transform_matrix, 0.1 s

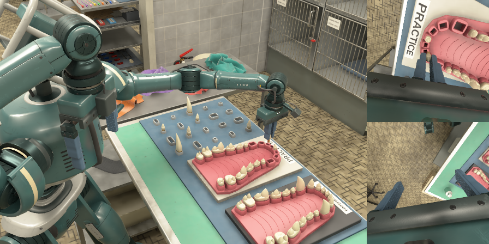R 300 -186 477, 0 0 -100, 0 100 0, 110. L 551 472 100, -1 0 -100, -58 -81 0, 10. Base. Camera 654 -656 910, -29 77 -57, 94 35 -1
right matrix: -1.000 0.000 0.001 0.300 0.000 1.000 -0.001 -0.186 -0.001 -0.001 -1.000 0.477; gripper: 0.110
left matrix: 0.811 -0.584 -0.008 0.551 -0.584 -0.811 0.001 0.472 -0.007 0.004 -1.000 0.100; gripper: 0.010
base: 0.000 0.000 0.000

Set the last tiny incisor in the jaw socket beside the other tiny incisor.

right matrix: -1.000 0.000 0.000 0.299 0.000 1.000 0.000 -0.186 0.000 0.000 -1.000 0.477
left matrix: 0.815 -0.580 -0.001 0.563 -0.580 -0.815 0.011 0.472 -0.007 -0.008 -1.000 0.090; gripper: 0.000
